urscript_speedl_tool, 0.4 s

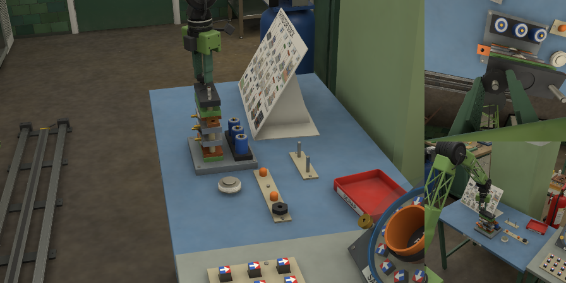R -52 588 1480, 0 100 0, 59 0 -81, 34. Base. Camera 793, -2 46 89, 100 5 0

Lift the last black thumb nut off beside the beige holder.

speedl(in_tool([0.000, 0.000, 0.000, 0.00, 0.00, -1.53]), a=5)
rq_move(255)
set_base([0.000, 0.000, 0.000])
